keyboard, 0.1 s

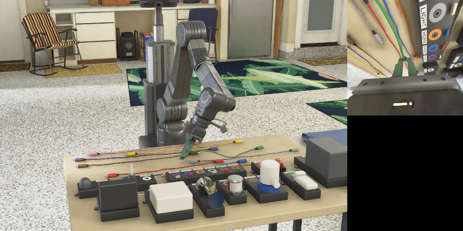R 33 639 1593, -44 90 -3, 6 0 -100, 13. Base. Camera 710, 0 30 96, 100 1 0

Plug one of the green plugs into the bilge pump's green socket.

> d22 r3 s11 e2 l5 x12
